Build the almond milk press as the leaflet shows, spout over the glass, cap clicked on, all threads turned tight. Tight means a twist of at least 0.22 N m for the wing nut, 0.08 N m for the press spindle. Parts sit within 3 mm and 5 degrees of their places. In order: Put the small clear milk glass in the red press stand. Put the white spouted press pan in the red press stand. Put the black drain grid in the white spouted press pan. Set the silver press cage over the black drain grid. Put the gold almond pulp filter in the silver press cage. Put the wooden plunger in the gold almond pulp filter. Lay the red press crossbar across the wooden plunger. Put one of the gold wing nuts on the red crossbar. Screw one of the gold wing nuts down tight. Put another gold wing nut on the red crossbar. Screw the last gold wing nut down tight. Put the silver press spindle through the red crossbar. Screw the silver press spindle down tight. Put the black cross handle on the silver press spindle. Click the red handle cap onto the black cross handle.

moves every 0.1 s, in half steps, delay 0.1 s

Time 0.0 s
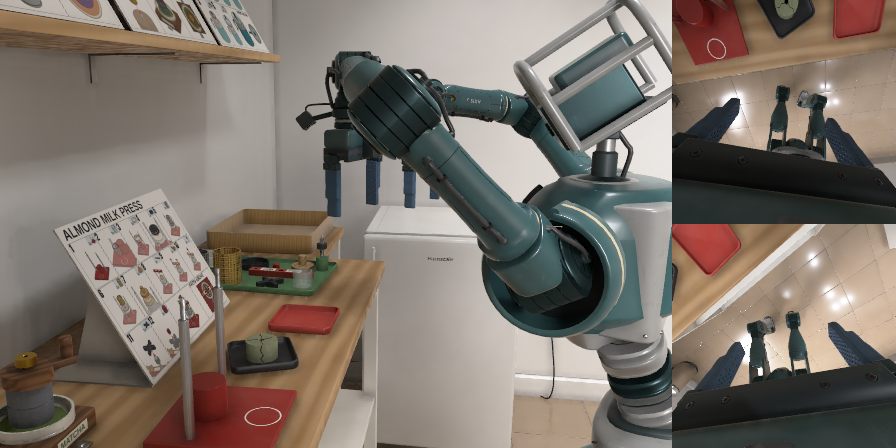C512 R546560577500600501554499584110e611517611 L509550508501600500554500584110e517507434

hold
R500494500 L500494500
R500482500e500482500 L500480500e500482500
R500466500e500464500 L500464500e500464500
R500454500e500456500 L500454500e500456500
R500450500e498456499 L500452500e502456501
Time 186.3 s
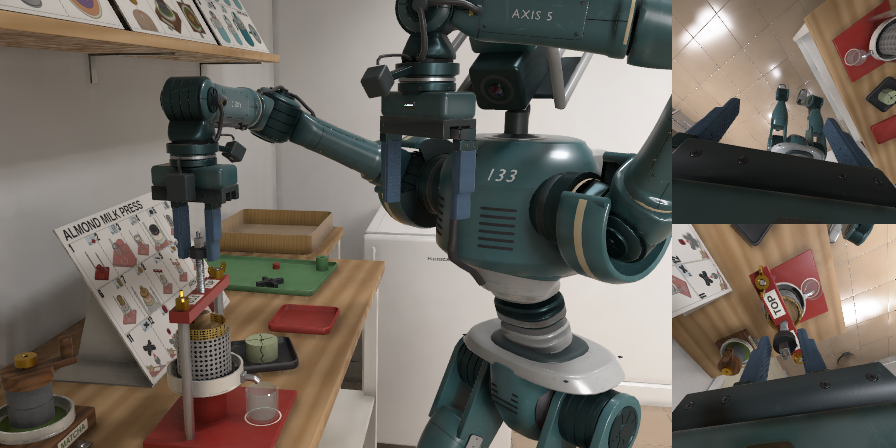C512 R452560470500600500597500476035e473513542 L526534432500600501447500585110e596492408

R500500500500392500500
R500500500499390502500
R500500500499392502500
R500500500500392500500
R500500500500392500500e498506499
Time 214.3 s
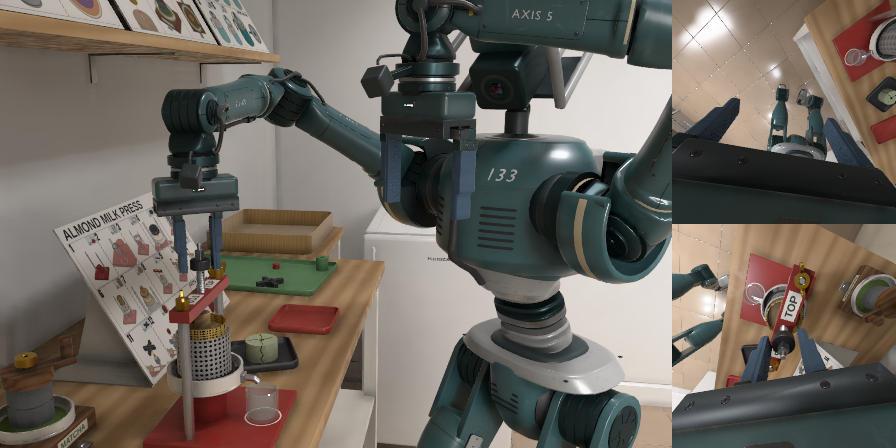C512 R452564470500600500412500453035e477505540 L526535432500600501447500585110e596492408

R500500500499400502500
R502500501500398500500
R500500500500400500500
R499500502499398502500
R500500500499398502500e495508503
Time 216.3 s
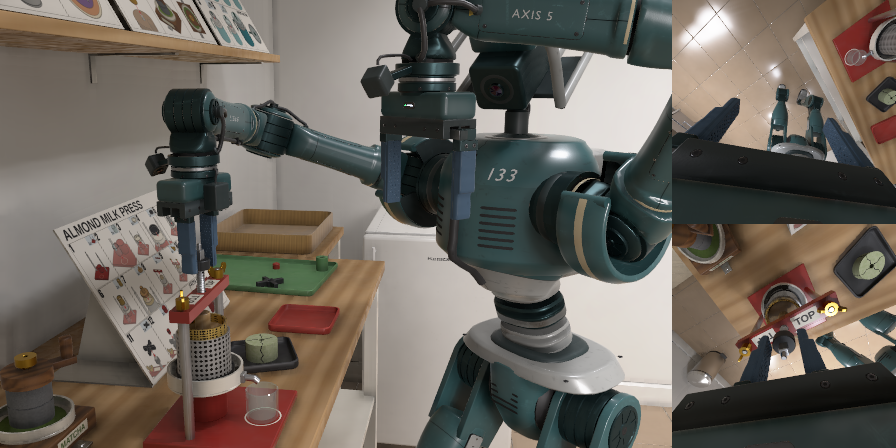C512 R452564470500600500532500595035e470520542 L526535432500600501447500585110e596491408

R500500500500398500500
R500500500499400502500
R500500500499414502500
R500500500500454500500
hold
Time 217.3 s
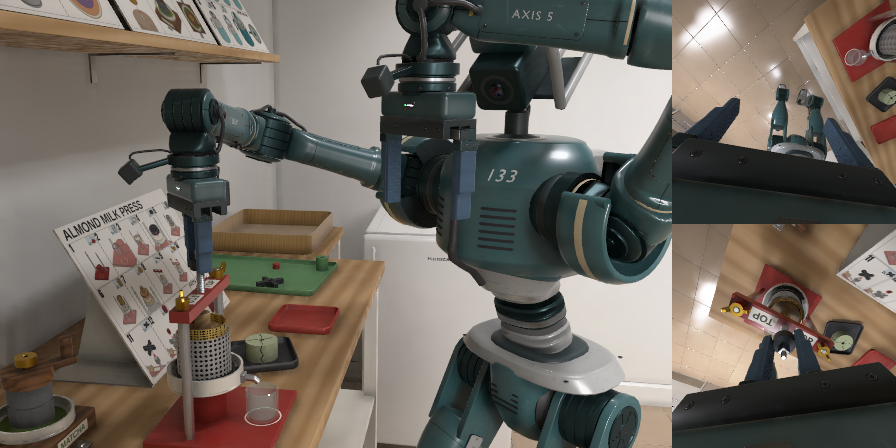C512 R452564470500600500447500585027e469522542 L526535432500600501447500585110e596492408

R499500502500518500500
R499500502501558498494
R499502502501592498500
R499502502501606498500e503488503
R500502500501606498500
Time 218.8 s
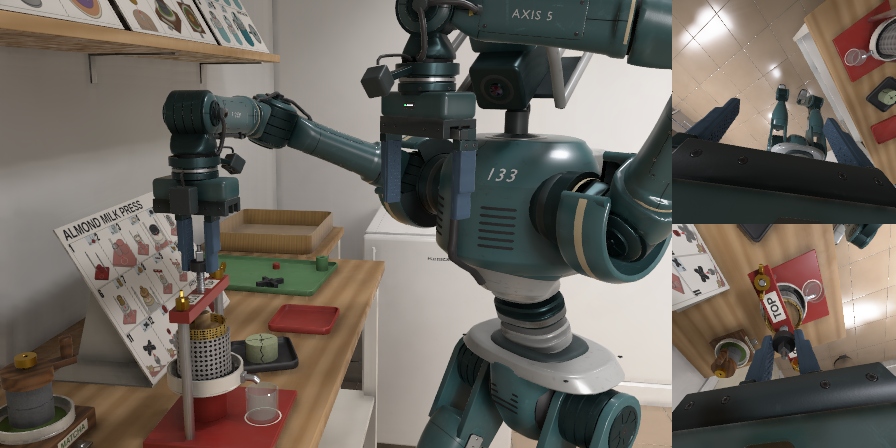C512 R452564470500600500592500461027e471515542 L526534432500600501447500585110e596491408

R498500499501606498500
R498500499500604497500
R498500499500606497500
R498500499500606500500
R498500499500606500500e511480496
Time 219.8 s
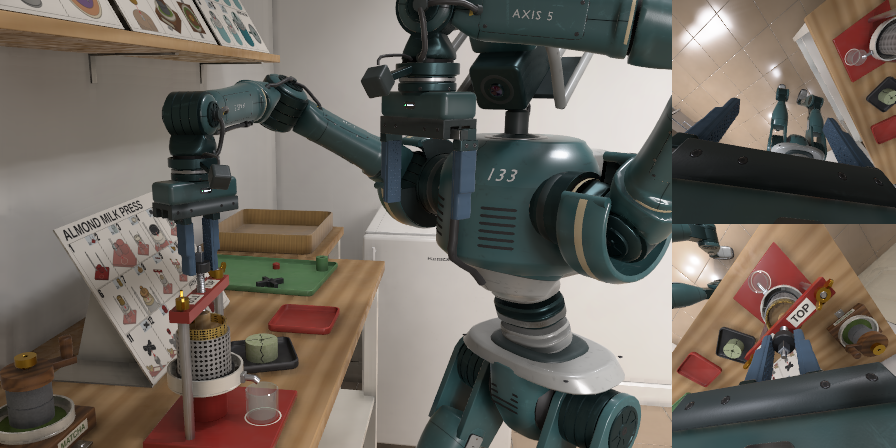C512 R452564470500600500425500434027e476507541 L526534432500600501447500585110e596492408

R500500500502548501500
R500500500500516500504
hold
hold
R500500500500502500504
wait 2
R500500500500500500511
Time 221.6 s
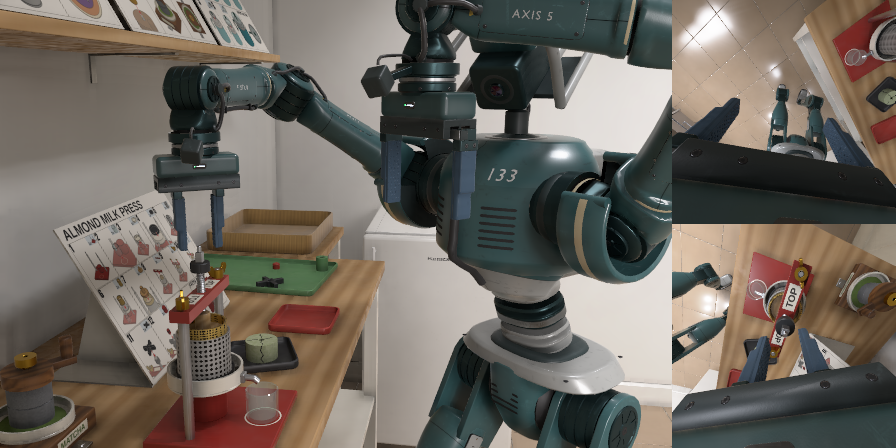C512 R452555473500600500407500462038e478502543 L526535432500600501447500585110e596492408

R503530588500510500500e493490587
R504538599500510500500
R506540603501512498500
R504538602501512498500
R504538602501512498500
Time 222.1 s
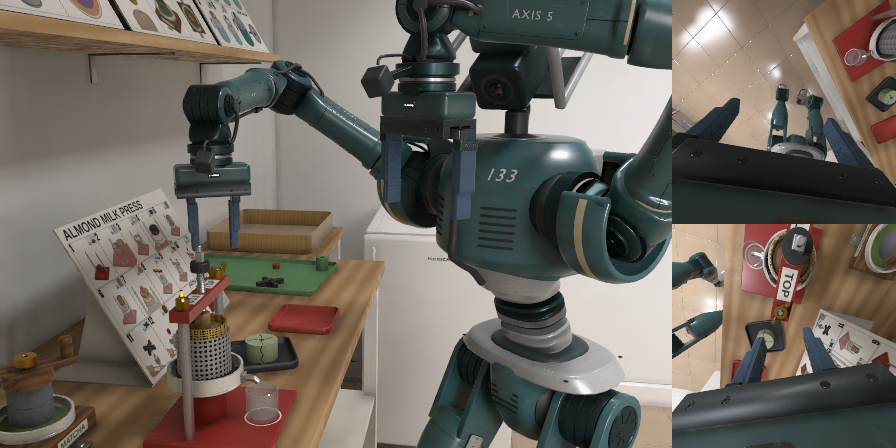C512 R453563497500600500404500471048e477501568 L526534432500600501447499585110e596492408

R504538602500512500500e503542600
R505540605502512501500e503560603
R504538602501510498500e507574599
R504538602501510498500e517582597
R505540605503512500500e530584597
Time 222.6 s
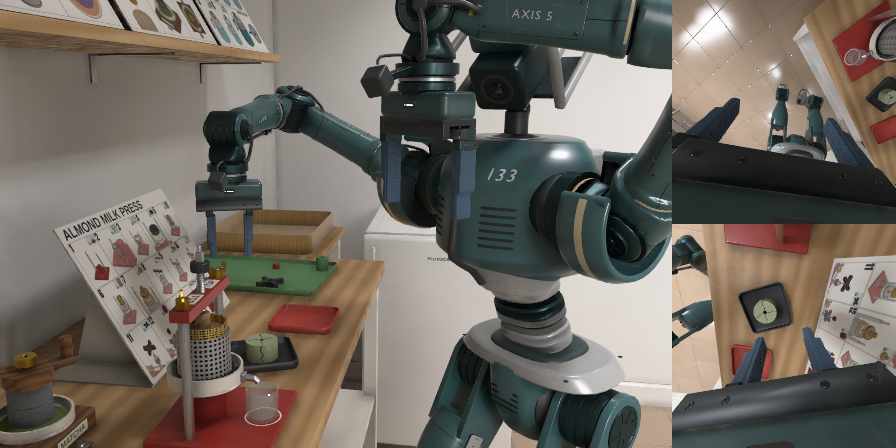C512 R455574525500600499402500482048e478514596 L526534432500600501447499585110e596492408

R505540605503512500500e539582587
R504538602500512500500
R504540602500512500500
R504540602503510500500
R506538603503510500500
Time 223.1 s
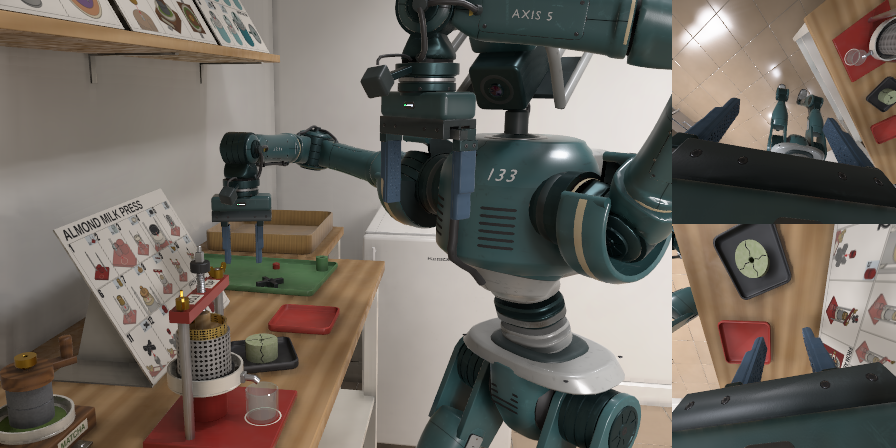C512 R456585554500600499400500493048e490538621 L526534432500600501447499585110e596492408

R505538605501512498500
R505540605501512498500e576556537
R505540605503512500500
R503538603502512501500e574526524
R503538600502512501500
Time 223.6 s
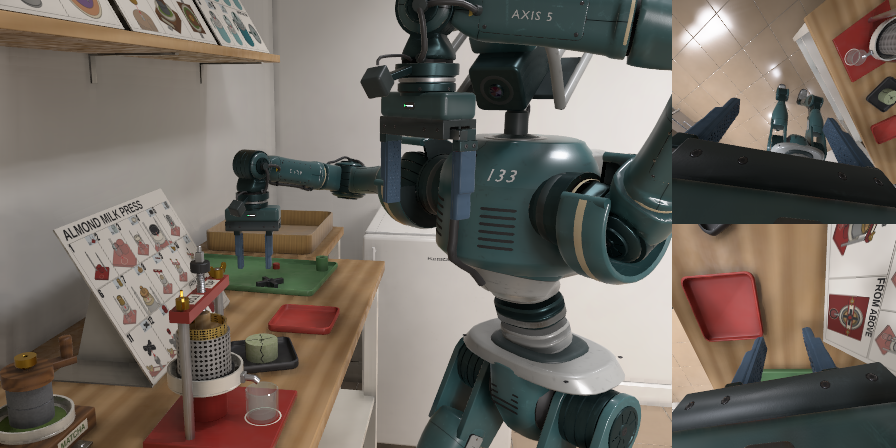C512 R458596582500600500400500504048e511557633 L526535432500600501447500585110e596492408

R504538602502510501500
R503538603500510500500
R506540603501512498500e547520504
R506540603502512501500e544520501
R504538599502512501500e536512502
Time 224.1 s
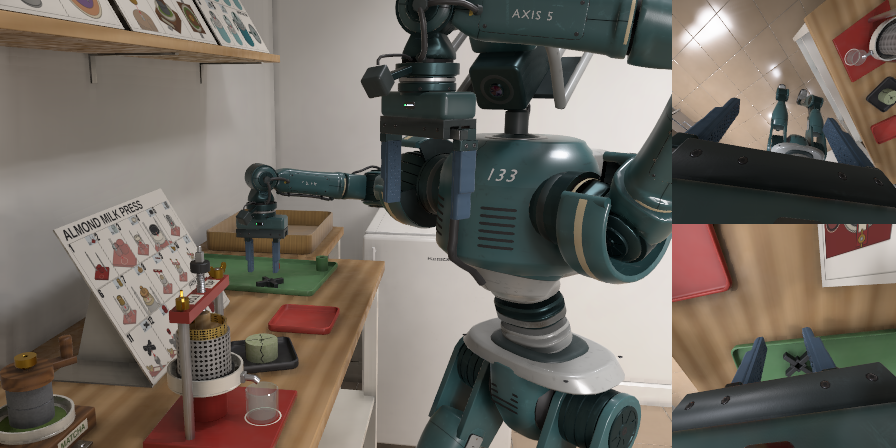C512 R460607611501600499401501515048e529562636 L526534432500600501447500585110e596492408

R503532588502510501500e523504501
R502522562500506500500e511506499
R500514537500504500500e506502500
R501506517
hold
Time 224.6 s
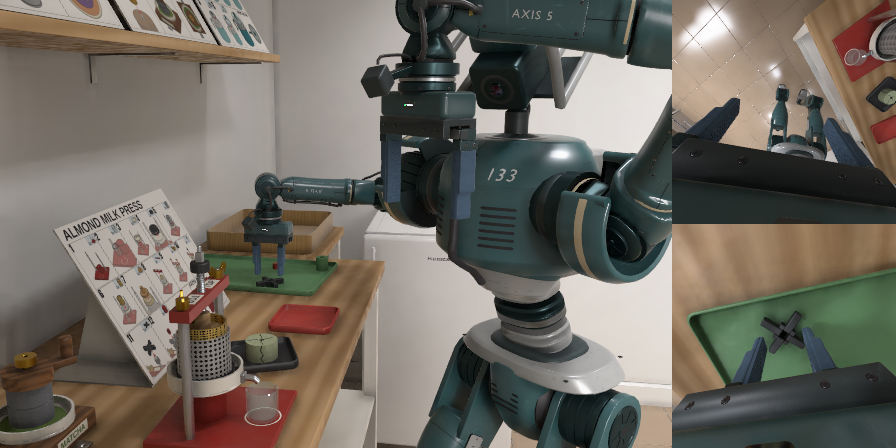C512 R461615631500600499403500523048e535565636 L526534432500600501447500585110e596492408

hold
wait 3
R498500499
hold
hold
R501512496500502500500
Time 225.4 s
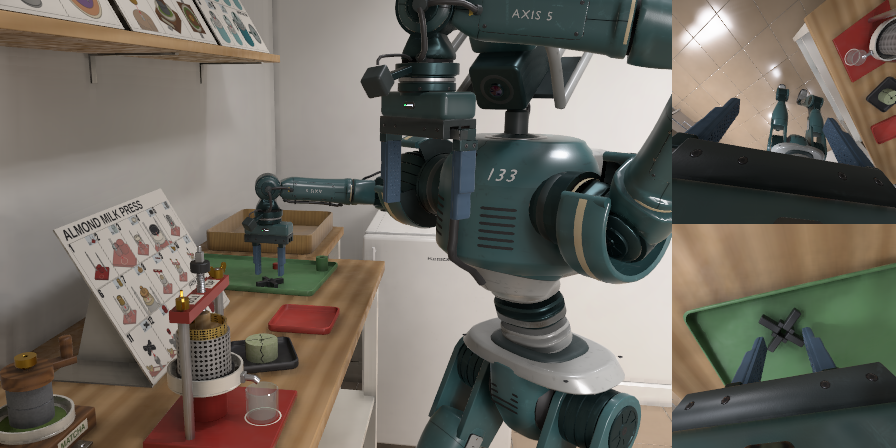C512 R461615632500600500403500523048e535564637 L526535432500600501447500585110e596492408

R501524493500504500500
R500530494
R498528499
R500518500
hold
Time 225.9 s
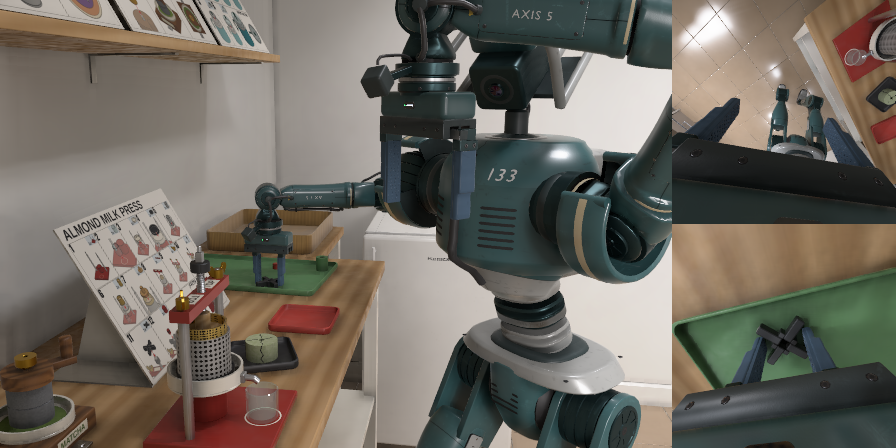C512 R461621631500600500403500525048e535565636 L526534432500600501447500585110e596492408

hold
R500500500500500500480
hold
hold
hold
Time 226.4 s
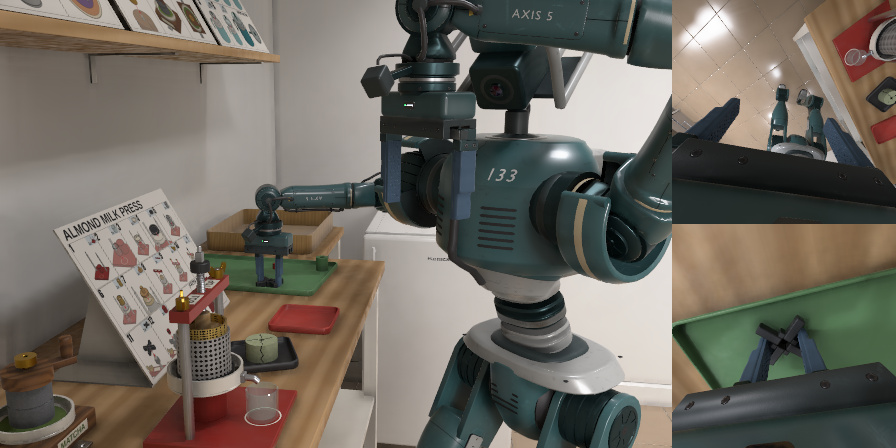C512 R461622631500600500403500525035e535565636 L526534432500600501447500585110e596492408

hold
R500500500502500501493
R500500500502500501504
hold
R500500500
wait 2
R500486497e498504499
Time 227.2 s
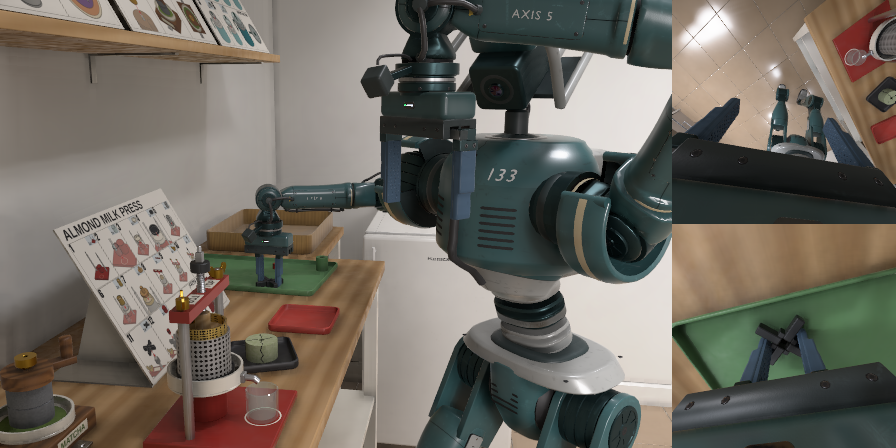C512 R461622630500600500403500525034e535565637 L526535432500600501447500585110e596492408

R501468487500498500500e496502499
R500454460500492500500e492496501
R498446432500486500500e483490501
R498446414498486499500e473490501
R497452405498488499500e465476501
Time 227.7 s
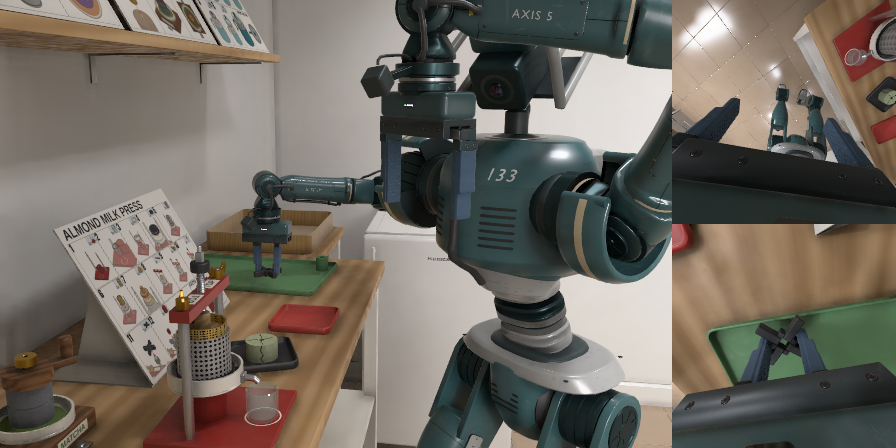C512 R460611620499600500402499518034e534564637 L526534432500600501447500585110e596492408

R497456405498486499500e459466502
R499456401498484499500e452470498
R499458401500484500500e440476490
R497456400500484500500e437476488
R499456401498484499500e429472481
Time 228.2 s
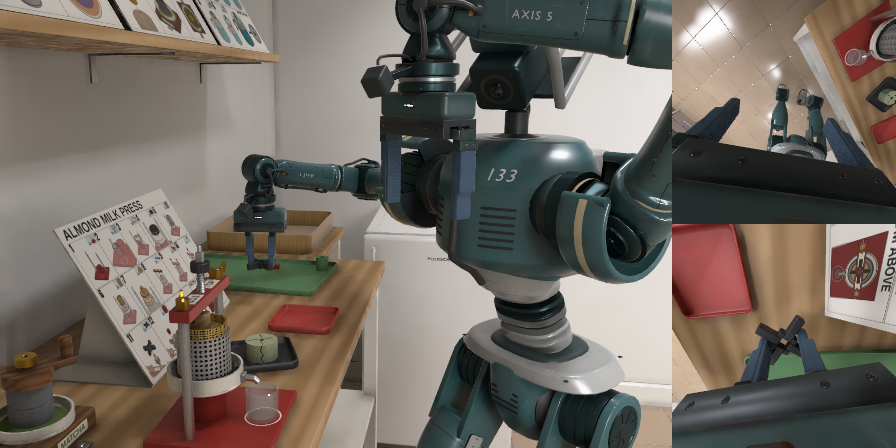C512 R460598593500600501400500504034e521557636 L526535432500600501447500585110e596492408

R497458402498486499500e424468474
R497458402498486499500
R497456402500484500500
R497458402500484500500
R497458402498484499500
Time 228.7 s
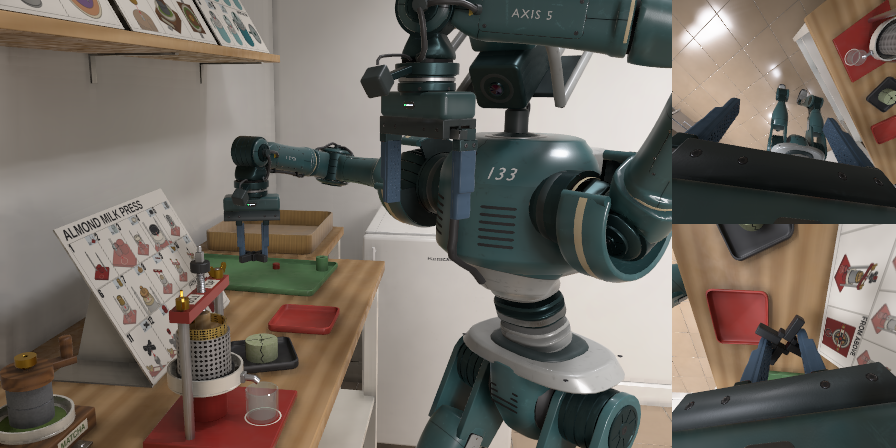C512 R459586565500600501401500489034e500547628 L526534432500600501447500585110e596491408

R499456401498484499500
R497456402499484502500
R497456402499484502500
R499456401498486499500e449442421
R497458402498486499500
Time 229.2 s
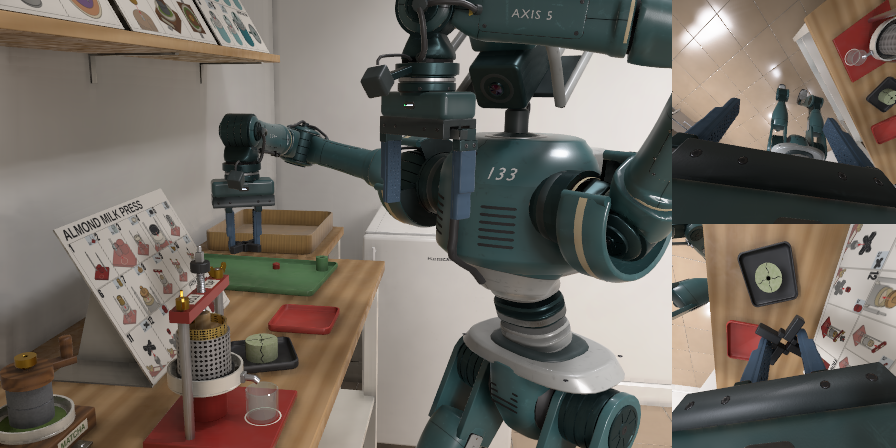C512 R458574538500600501403500474034e481533610 L526535432500600501447500585110e596491408

R497456402499484502500
R499458401499484502500
R497458402499484502500
R499458404498484499500
R499456401498484499500
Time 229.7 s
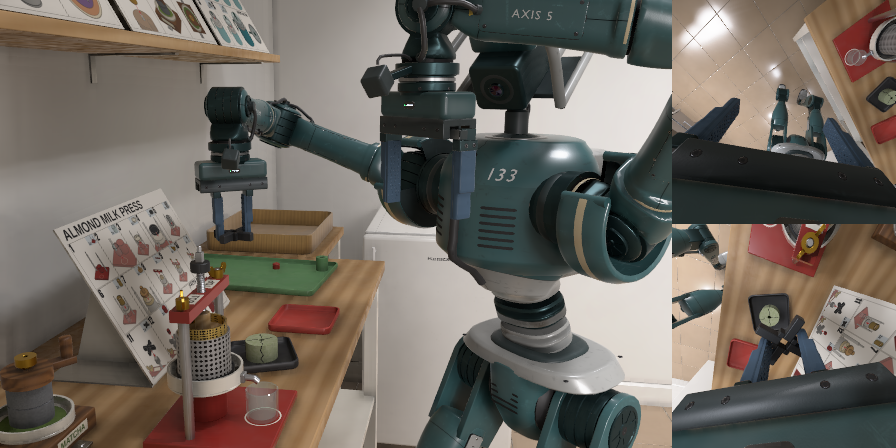C512 R457562511500600501408500460034e471519586 L526534432500600501447500585110e596491408

R497460402499484502500
R497462400499484502500
R497474400500486500500
R498484395499486502500
R498494398499486502500
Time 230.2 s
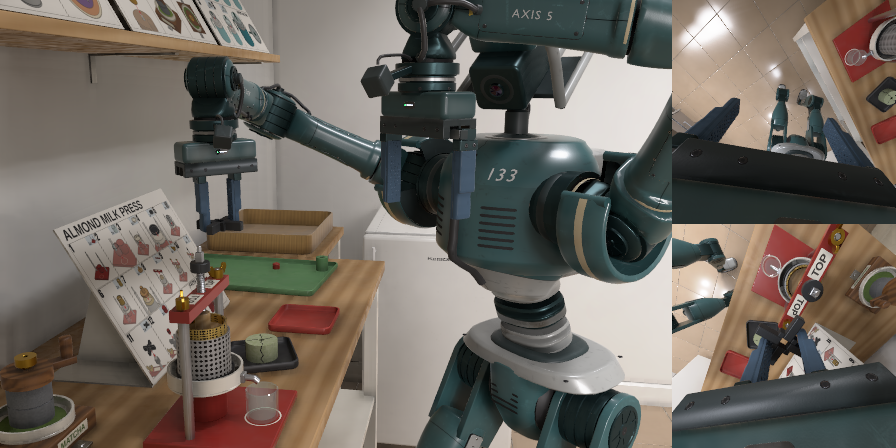C512 R457552483501600501415501447034e470512557 L526534432500600501447500585110e596491408

R496500407499488502500
R497506434499490502500
R497508463499492502500
R497506485
hold
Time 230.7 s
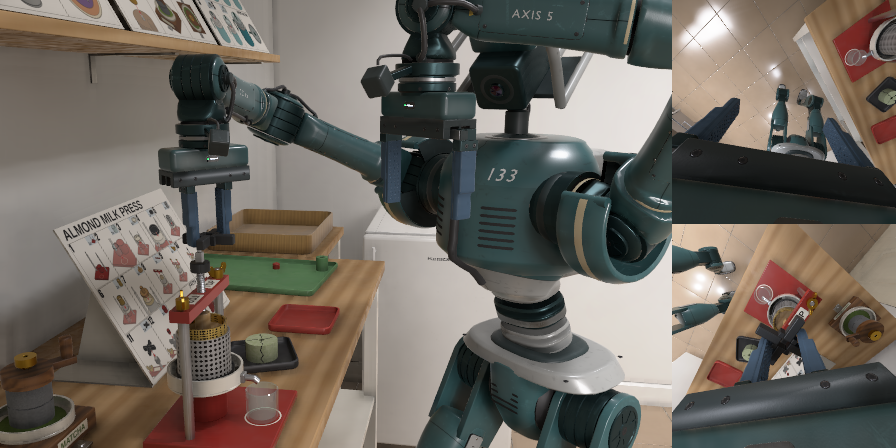C512 R456553464500600500421500439034e475513535 L526535432500600501447500585110e596491408

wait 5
R499500502
hold
hold
hold
R492500512
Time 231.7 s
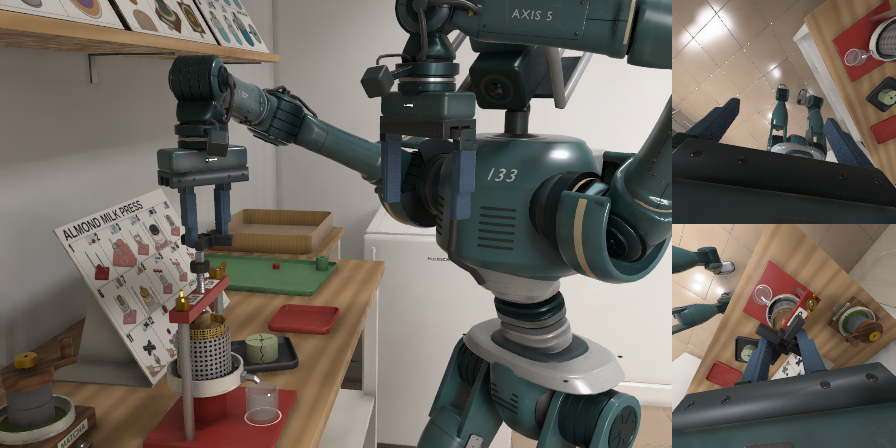C512 R456553464500600500420500439034e475513535 L526535432500600501447500585110e596491408

R483502522500502500500
R479502527
R482502527
R488506516
R496510505
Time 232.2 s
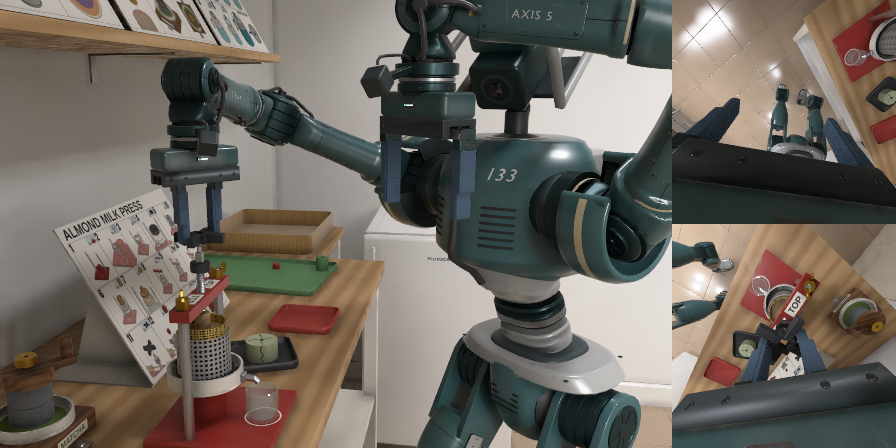C512 R452554470500600500420500440034e473514540 L526534432500600501447500585110e596491408

R500512500
R500514500
R500514500
R500514500
R500516500
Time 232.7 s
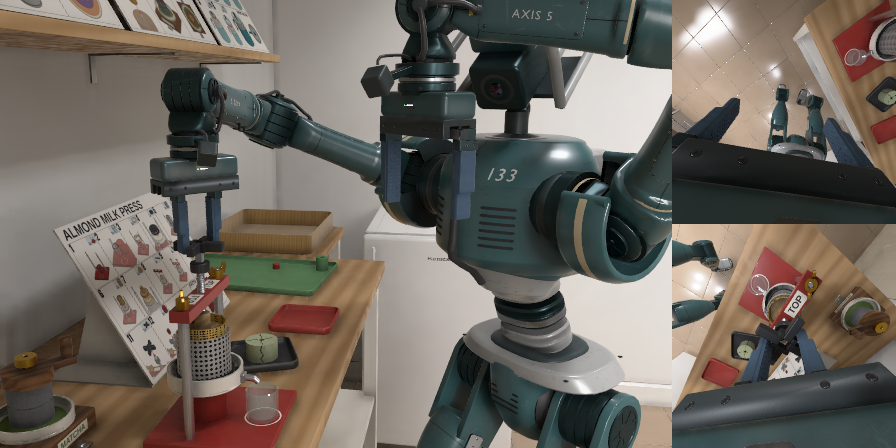C512 R452557470500600500420500440034e472515541 L526534432500600501447500585110e596491408

R500514500
R500512500
R500510500
R500506500
hold
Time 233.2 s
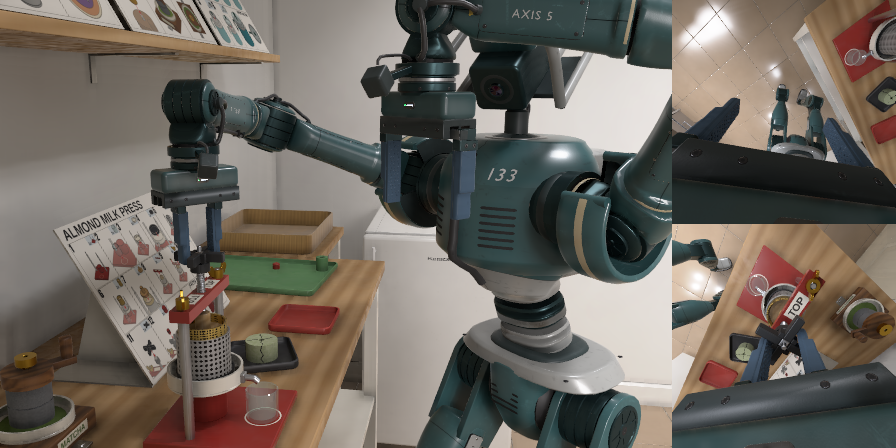C512 R452561470500600500420500440034e471517542 L526534432500600501447500585110e596491408

hold
R500502500500502500513
hold
hold
hold
R500490500
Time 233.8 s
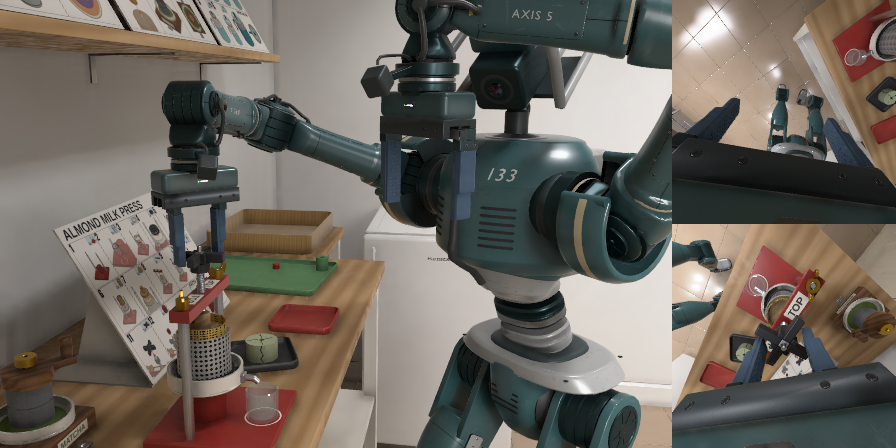C512 R452561470500600500420500441047e471517542 L526535432500600501447500585110e596491408

R500478500
R501470511500496500500e506480508
R502470531500494500500
R503480558500490500489
R503494585500484500500
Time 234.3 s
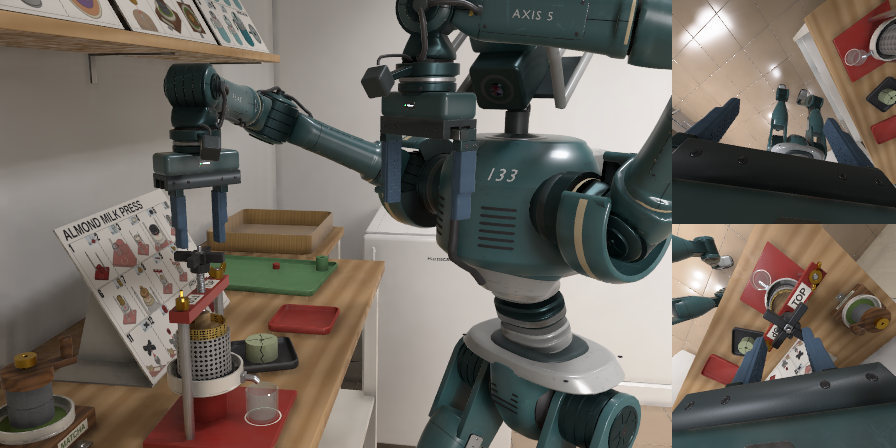C512 R452555475500600500421500438047e471514544 L526535432500600501447499585110e596491408

R504510599500482500500
R504522602500484500500
R504530602501484498500
R506532600501482498500
R504534599501482498500
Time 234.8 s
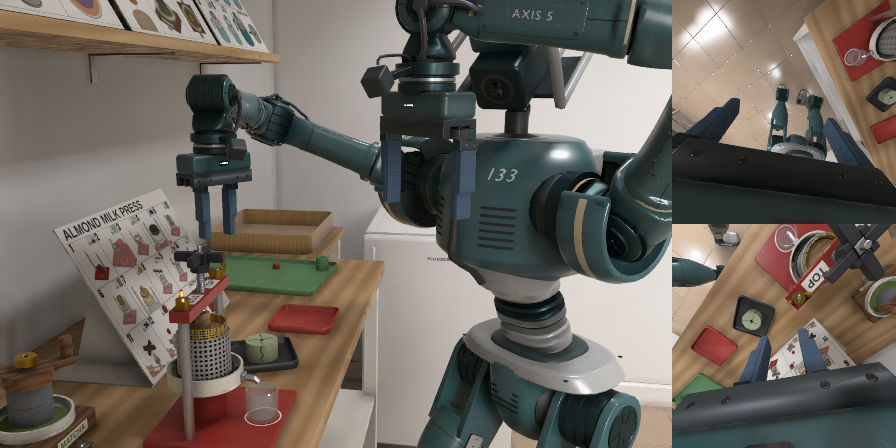C512 R453560502500600500432500426036e469517571 L526534432500600501447499585110e596492408

R504534602501482498500
R506534600500482500500
R504534599500482500500
R504532599503482500500
R503532600503482500500
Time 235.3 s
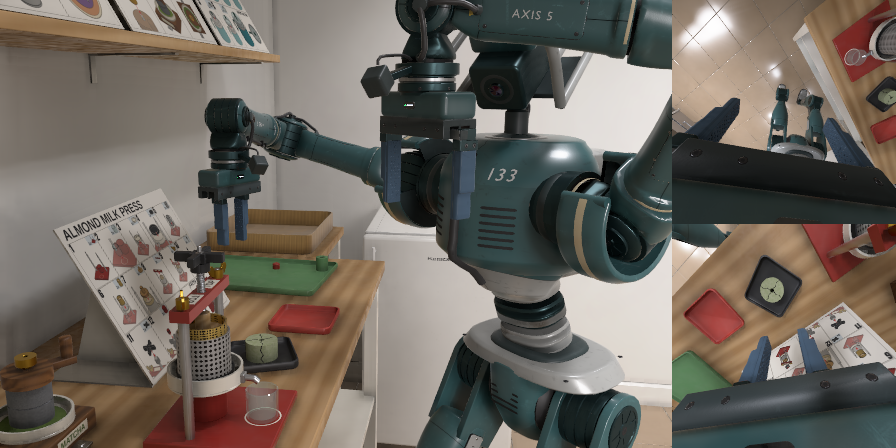C512 R455569530500600499446500416036e474527598 L526534432500600501447499585110e596492408

R504534602500482500500
R504534599500484500500
R504532599502484501500
R504532599502482501500
R504532599501482498500
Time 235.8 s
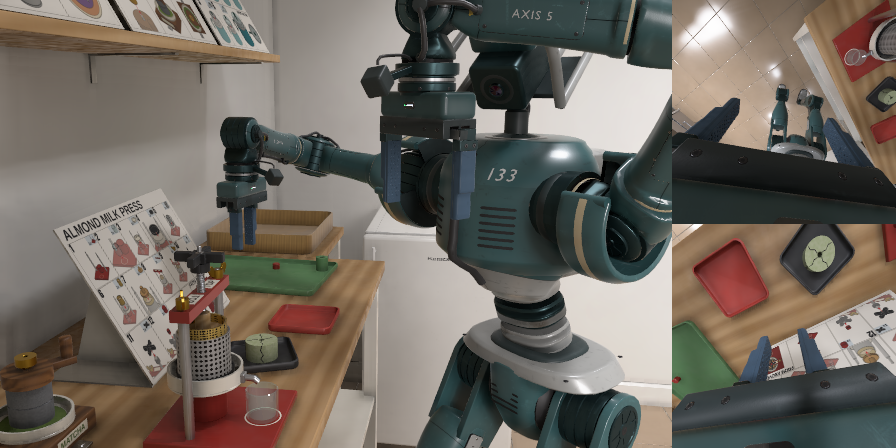C512 R456578558500600500462500408036e489540620 L526535432500600501447499585110e596492408

R504534599501482498500
R504534599502482501500e575544541
R506532600502482501500e570544532
R504532599500482500500e571536527
R504534599500482500500e570512523
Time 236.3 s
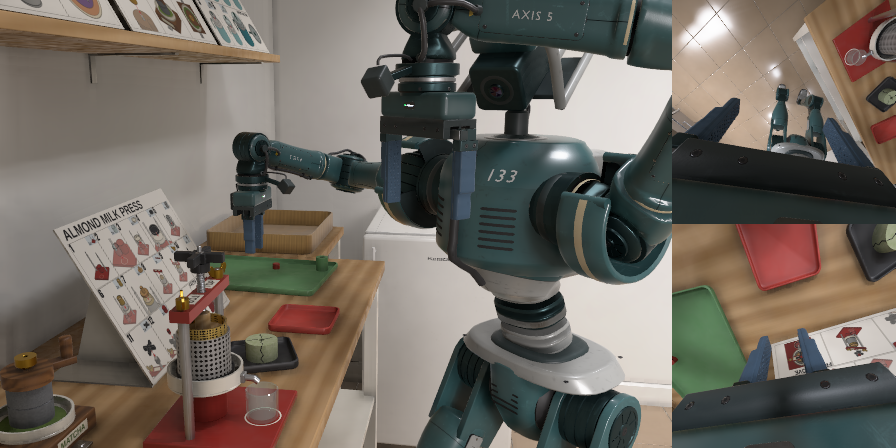C512 R458587585500600500478500402036e509552632 L526534432500600501447500585110e596492408

R504534599502482501500e571500522
R504532599502482501500
R504532599502484501500
R503534600502484501500
R504532599500482500500
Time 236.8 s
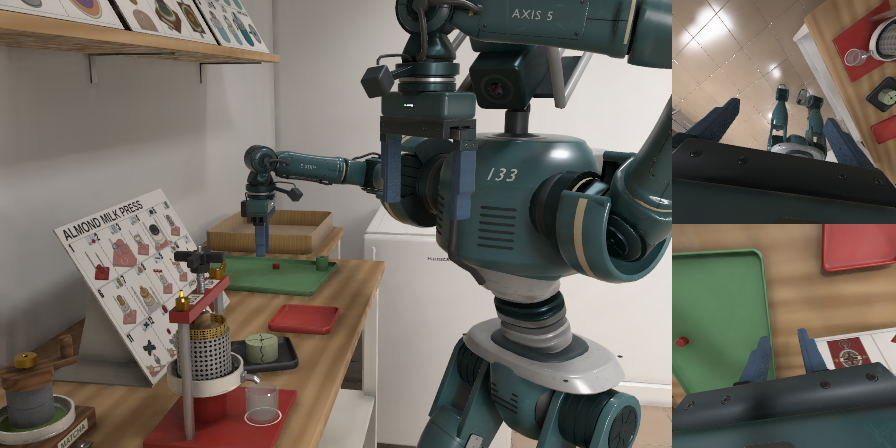C512 R459597613500600500494500400036e527554638 L526535432500600501447500585110e596491408

R506532600500482500500e530510502
R506534600502482501500e523510501
R504534599502482501500e516506500
R504532599502482501500
R503532598502482501500
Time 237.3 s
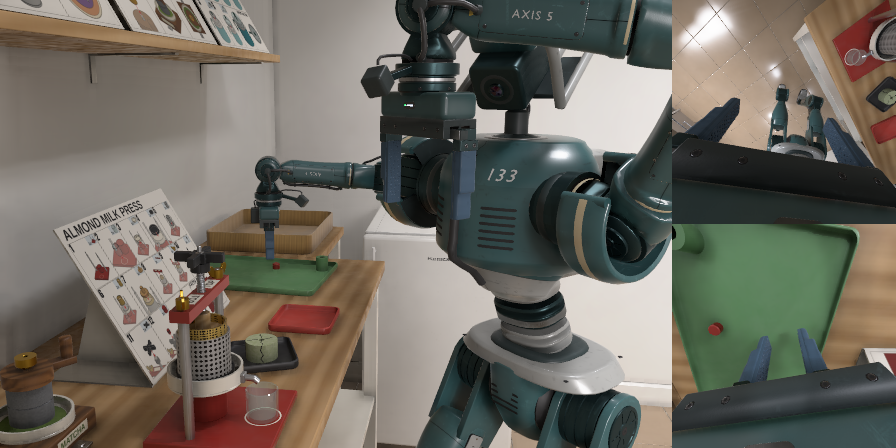C512 R461606641500600500512499401036e535556638 L526534432500600501447500585110e596492408

R503534598502482501500
R504532593502482501500e486502498
R501526578502484501500e481506497
R501518554500490500500
R498510530500494500500
